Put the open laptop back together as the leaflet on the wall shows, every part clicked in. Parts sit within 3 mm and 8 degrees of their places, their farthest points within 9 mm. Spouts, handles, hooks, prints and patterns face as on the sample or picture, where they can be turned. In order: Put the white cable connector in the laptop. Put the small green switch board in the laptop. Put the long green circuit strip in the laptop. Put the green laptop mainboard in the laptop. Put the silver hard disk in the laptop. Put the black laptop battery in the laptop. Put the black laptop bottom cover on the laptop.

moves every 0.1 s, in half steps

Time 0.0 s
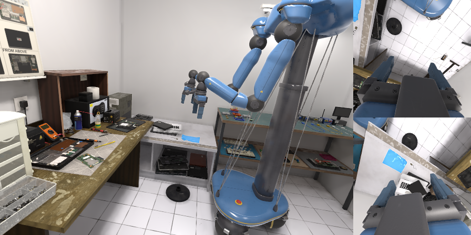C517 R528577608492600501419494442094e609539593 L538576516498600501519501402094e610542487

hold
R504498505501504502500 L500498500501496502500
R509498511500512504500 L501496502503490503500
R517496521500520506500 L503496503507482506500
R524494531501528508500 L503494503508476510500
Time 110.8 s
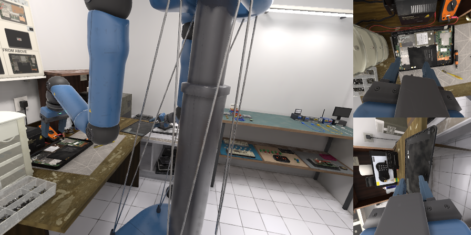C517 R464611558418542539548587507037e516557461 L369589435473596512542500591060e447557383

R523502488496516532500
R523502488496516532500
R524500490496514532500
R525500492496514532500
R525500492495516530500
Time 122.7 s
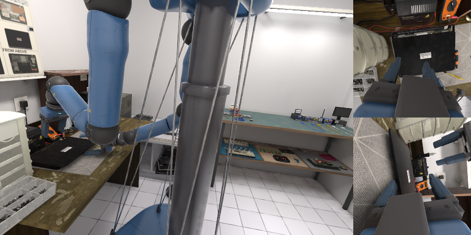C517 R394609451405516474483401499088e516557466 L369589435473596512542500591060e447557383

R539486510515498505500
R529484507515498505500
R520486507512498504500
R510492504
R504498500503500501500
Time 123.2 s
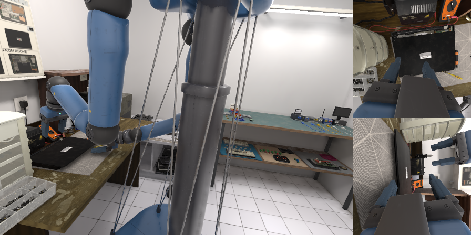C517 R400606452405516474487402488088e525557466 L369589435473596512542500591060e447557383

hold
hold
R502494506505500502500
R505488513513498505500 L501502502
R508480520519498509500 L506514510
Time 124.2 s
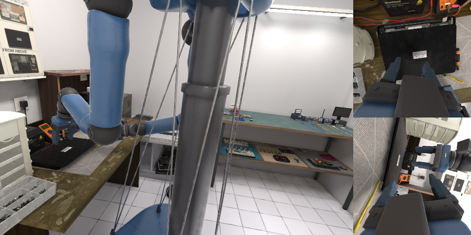C517 R404596462404511474502410456088e531556463 L374603444473596512542501591060e448557383

R513468531530498514500 L523552536
R512470530530498514500 L520550533
R511472528529496512500 L518540527
R511474526526496511500 L513530521
R508480520519498509500 L506522510
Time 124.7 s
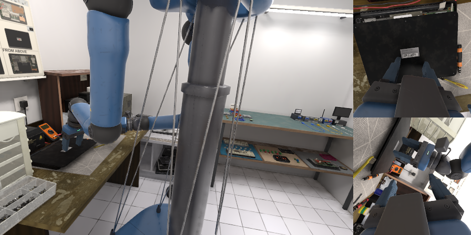C517 R407589470404507474513426434088e533555460 L379614451473596512542501591060e448557384

R505486513511500506500 L501518502
R502494506505500502500 L502516499
L500512500
L494508500
L487508501
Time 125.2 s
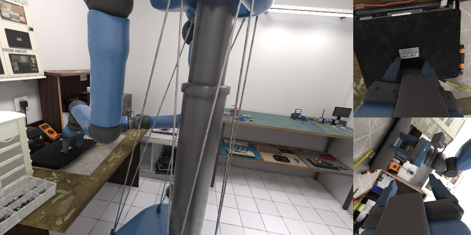C517 R408587471404506474514429431088e534555459 L378616452473596512542500591060e447557385

L483508501
L482508499
L484508498
L484508498
L485508500
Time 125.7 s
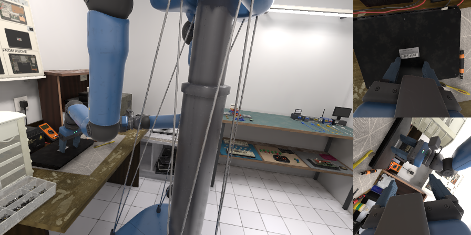C517 R408587471404506474514429431088e534555459 L374616452473596512542500591060e445556387

L485508500
hold
hold
hold
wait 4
R496498502
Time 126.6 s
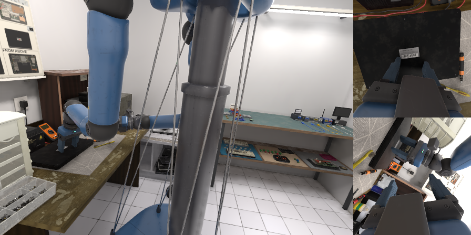C517 R408587471404506474514429431088e534555459 L373616452473596512542500591060e444556388

hold
R498500501
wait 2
L498518496
L498528496
L500536496
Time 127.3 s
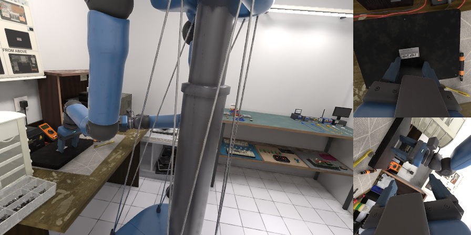C517 R408587471404506474514429431088e533555459 L373616452473595513542500591060e444556388

L500544496
L502546495
L502546495
L502546495498500496500
hold
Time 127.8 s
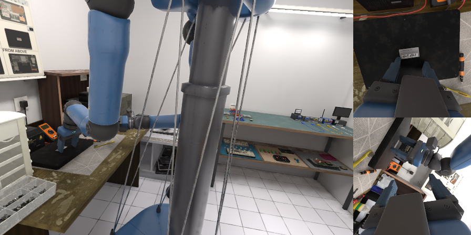C517 R408587471404506474515429431088e533555459 L373616452472595513542500591060e444556388

L504542494
L503526497499500498500
L502504499500500500534
L504474500
L511442500
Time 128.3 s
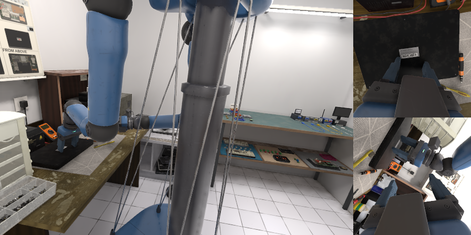C517 R407588472404506474514429431088e533555459 L373614452472595513542500591064e445556387

L529418497
L547414493
L552414494
L549422493
L539440495
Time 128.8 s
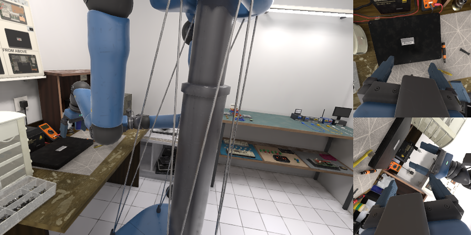C517 R408587471404506474514429431088e534555459 L384592451471595513542500591094e449557383

L527460497
L514478498
hold
hold
hold
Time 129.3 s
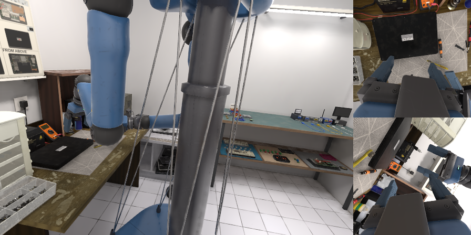C517 R408587471404506474514429431088e533555459 L387586450472595513542500591094e450557383

hold
hold
hold
hold
hold
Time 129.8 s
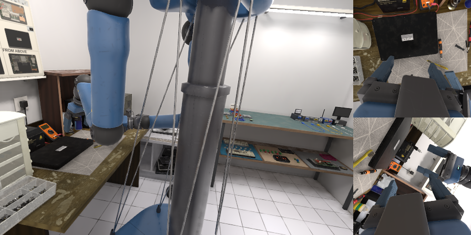C517 R408587471404506474514429431088e533555459 L387586450472595513542500591094e450557383

done
